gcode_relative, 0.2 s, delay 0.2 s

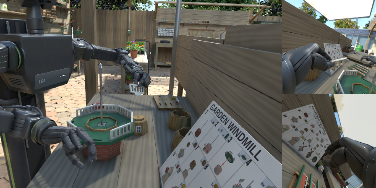R 538 -324 168, 72 -22 -66, 70 22 68, 23, tips 13 22 104, 20 57 106, 6 57 106, -8 34 56, -18 33 50. L 488 99 241, 10 -89 -44, -91 10 -40, 0, tips 13 -33 104, 14 -46 105, 5 -37 53, -8 -35 48, -18 -34 44. Base. Camera 795 -638 462, -35 88 -31, 92 38 4

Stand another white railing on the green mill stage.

T1 G91 G1 X0.2 Y-0.3 Z-0.2 A0.0 B0.0 C0.0 S23.1
T2 G91 G1 X-5.2 Y-47.6 Z-4.5 A4.3 B0.7 C-10.2 S0.0
